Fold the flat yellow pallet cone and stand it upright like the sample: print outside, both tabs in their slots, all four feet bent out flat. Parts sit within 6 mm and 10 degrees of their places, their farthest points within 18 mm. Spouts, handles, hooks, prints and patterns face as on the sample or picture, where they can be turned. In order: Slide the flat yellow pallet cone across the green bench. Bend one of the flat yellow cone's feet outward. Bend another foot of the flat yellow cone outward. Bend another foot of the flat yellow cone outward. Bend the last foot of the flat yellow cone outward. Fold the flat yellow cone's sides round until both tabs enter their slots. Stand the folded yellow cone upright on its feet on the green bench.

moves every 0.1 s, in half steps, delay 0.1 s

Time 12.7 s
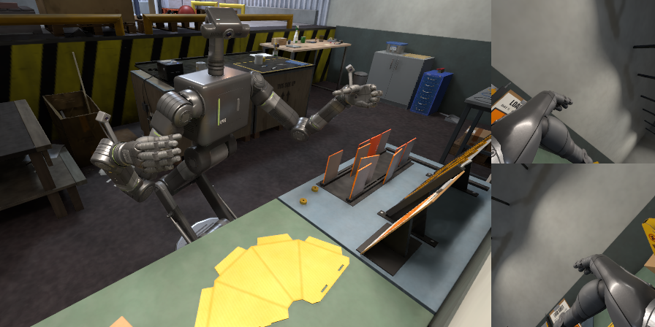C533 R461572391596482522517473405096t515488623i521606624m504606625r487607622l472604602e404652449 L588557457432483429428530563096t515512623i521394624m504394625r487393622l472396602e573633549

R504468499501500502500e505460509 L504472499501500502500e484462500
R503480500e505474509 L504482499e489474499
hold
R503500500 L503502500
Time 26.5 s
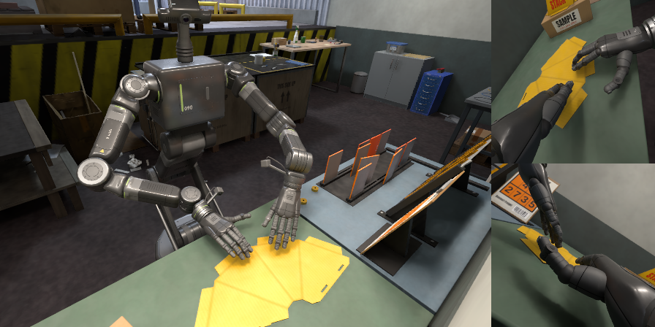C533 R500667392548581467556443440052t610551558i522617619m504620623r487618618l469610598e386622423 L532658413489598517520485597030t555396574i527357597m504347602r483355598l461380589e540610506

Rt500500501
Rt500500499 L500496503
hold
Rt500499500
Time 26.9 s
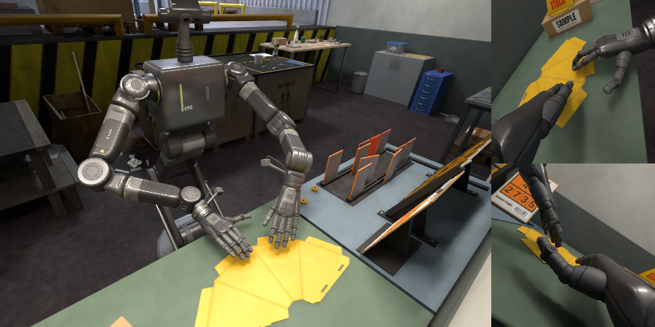C533 R499667392548581467556443440052t610551558i522617619m504620623r487618618l469610598e386622423 L532658414489598517520485597030t555396574i527357597m504347602r483355598l461380589e540610506

R500500503
R499510506t500500501
R501520507t500501500
R499528508500498500500
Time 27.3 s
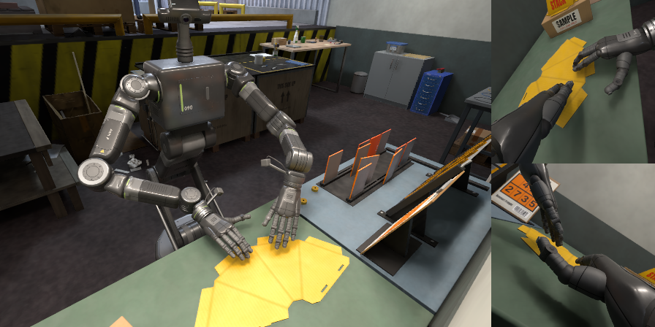C533 R499669392548581467556443440053t610550558i522617619m504620623r487618618l469610598e386623424 L532658414489598517520485597030t555396574i527357597m504347602r483355598l461380589e540610506

R499528508
R495522509
R490512513
R475508520501498502500t500499501m500497501r500498500
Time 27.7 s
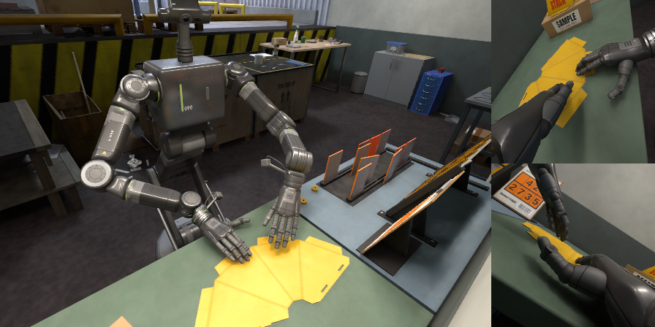C533 R499674393549581467556442440054t610551558i522617619m504623622r487620617l469610598e386626426 L532658414489598517520485597030t555396574i527357597m504347602r483355598l461380589e540610506

R462506530501494502500m501494503r499496501
R446504541501492502500m501490503r499495501 L496498495500498500500
R433504551501490502500t500501499i500501499m501487504r499493502 L492498486
R422506557501490502500t500500499m500485504r499494503 L489496476500496500500
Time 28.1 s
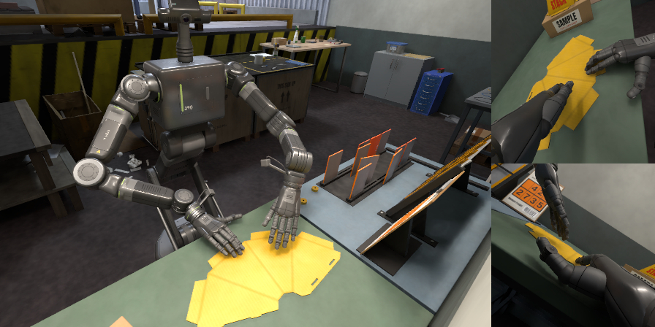C533 R491674399550581468558442443054t610550559i522617619m505622622r486618617l469610598e380625427 L532658413489598517520485597030t555396574i527357597m504347602r483355598l461380589e540610506

R424506558502490503500i500501500m499485505r499495503 L489496473
R424508558504490502500r500496504 L486496470500496500500
R425508557504488502500t500500501m498488505r500497503 L488498472
R436510548505490503500t500500501m498489504r501500501 L491498476
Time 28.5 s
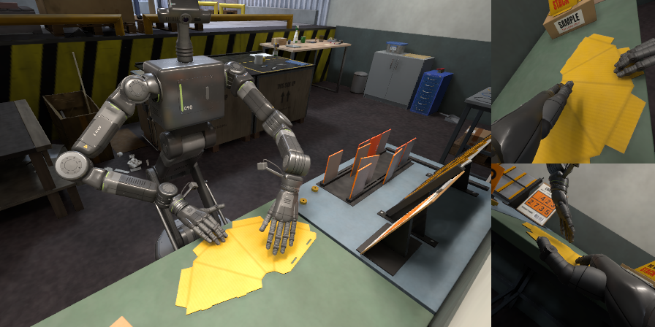C533 R477673410553580471561441448053t610550558i522617619m504619623r486617619l469610598e366620430 L529657407488598517517485597030t555396574i527357597m504347602r483355598l461380589e536607500

R453510537504492505500t500501499m498490503r501501500 L493498482499498498500
R473508524m499490502r502501498
Rm499490502r502504496 L499498498
Rm500490502r502506495 L501498502
